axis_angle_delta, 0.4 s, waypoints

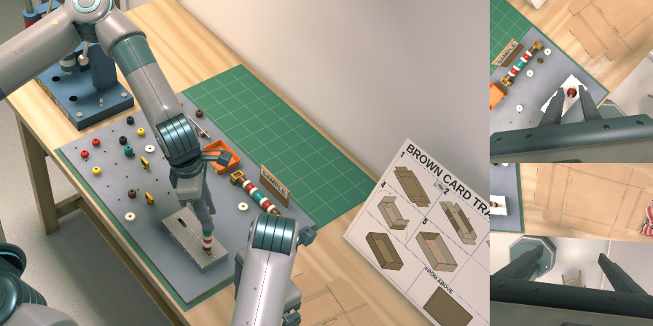R 463 -440 272, 0 0 -100, 0 -100 0, 128. L 552 -109 164, 21 -15 -97, -58 -81 0, 33. Base. Camera -8 -986 1480, 40 54 -74, 84 -54 5

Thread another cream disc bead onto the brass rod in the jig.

right position: 0.0 0.0 0.0
left position: 1.0 -0.7 0.4; rotation: 0.26 0.35 0.90 0.3; gripper: 3.4
base: 0.0 0.0 0.0
